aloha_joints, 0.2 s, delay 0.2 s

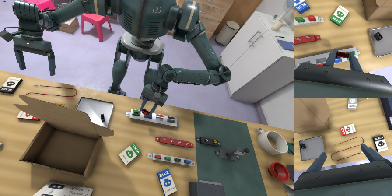R joints 26 56 -2 121 -121 100 24, 458 -358 181, 50 4 -87, 7 -100 0, 110. L joints 62 47 -70 121 -130 79 50, 475 133 96, 48 -17 -86, -34 -94 0, 39. Torso joints 338. Base. Camera 776 89 676, -54 5 -84, -19 97 18
[1.085, 0.812, -1.215, 2.110, -2.266, 1.379, 0.874, 0.35, 0.447, 0.975, -0.040, 2.111, -2.114, 1.753, 0.420, 1.00, 0.338, 0.000, 0.000, 0.000]

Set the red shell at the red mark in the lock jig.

[1.032, 0.904, -1.184, 2.165, -2.347, 1.476, 1.123, 0.01, 0.448, 0.975, -0.040, 2.111, -2.115, 1.754, 0.420, 1.00, 0.338, 0.000, 0.000, 0.000]
